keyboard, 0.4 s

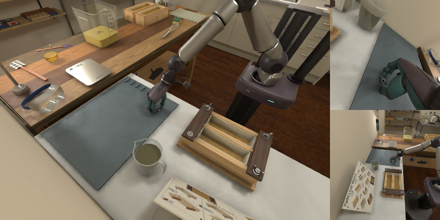R -5 602 526, 0 100 0, -74 0 -67, 28, tips 15 25 124, 24 69 126, 7 68 125, -10 40 66, -21 39 60. Base. Camera 625, 4 76 65, 100 -5 0

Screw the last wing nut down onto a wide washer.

> x11 thumb 0 4 0 index 0 -7 0 middle 0 -7 0
